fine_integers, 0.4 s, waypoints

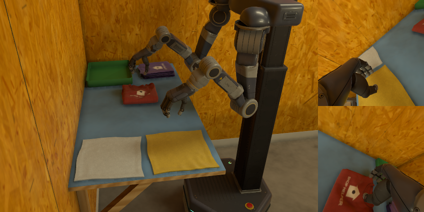R 503 -158 946, 6 -2 -100, 96 -26 6, 50, tips 15 15 124, 21 79 125, 4 79 125, -13 79 122, -28 82 109. L 377 261 944, 9 0 -100, -100 0 -9, 35, tips 15 -22 124, 21 -72 126, 4 -72 126, -13 -72 121, -28 -74 109. Base. Camera 526 1272 1564, -8 -86 -50, -100 9 -1
50322,-15802,94559,24512,18832,558,4965,1513,1452,12423,2068,7905,12515,374,7928,12509,-1262,7931,12183,-2768,8203,10887,37685,26077,94374,-21753,21765,-1022,3512,1505,-2194,12430,2099,-7202,12569,378,-7208,12554,-1275,-7224,12139,-2775,-7404,10922,0,0,0

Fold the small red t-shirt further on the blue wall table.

50356,-15803,94465,24522,18828,537,4970,1511,1463,12424,2065,7911,12513,376,7960,12509,-1260,7949,12186,-2760,8209,10884,37748,26145,94316,-21757,21778,-1011,3536,1525,-2205,12429,2096,-7207,12567,383,-7148,12547,-1270,-7198,12133,-2769,-7421,10922,-1552,6961,-297
